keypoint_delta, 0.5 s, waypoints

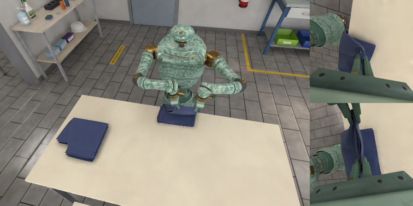R 142 972 823, 30 95 1, -15 6 -99, 8. L 256 974 798, -12 99 8, -18 5 -98, 7. Base. Camera 1106, -2 75 66, 100 3 0

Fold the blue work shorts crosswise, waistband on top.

R493539457502498513503501513 L494539459504501516502499507
